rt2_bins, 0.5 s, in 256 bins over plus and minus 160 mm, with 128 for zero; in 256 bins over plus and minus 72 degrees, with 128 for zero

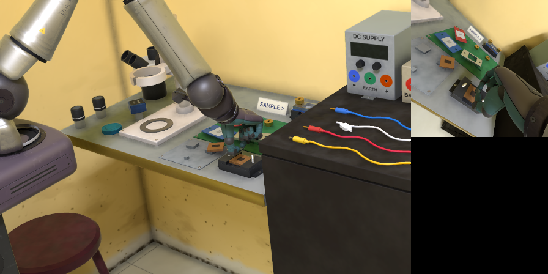R 500 -227 43, 5 1 -100, 100 7 5, 5, tips 18 31 107, 19 56 109, 6 44 64, -10 42 57, -22 41 52. Camera -593 -1151 742, 66 63 -41, 64 -76 -13

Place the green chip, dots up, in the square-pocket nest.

0 128 127 119 127 129 128 255 128 128 128 128 128 128 128 128 128 128 128 128 128 128 128
